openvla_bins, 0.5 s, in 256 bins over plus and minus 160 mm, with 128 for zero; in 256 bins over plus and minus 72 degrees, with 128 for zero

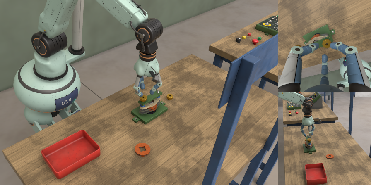R 24 -9 1079, -4 78 62, -98 -14 12, 36, tips 0 -26 147, 23 13 147, -23 13 147. Base. Camera 791, 5 -79 -61

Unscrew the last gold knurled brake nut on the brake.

123 149 140 128 136 134 46 128 133 128 124 126 128 131 126 128 128 128 128
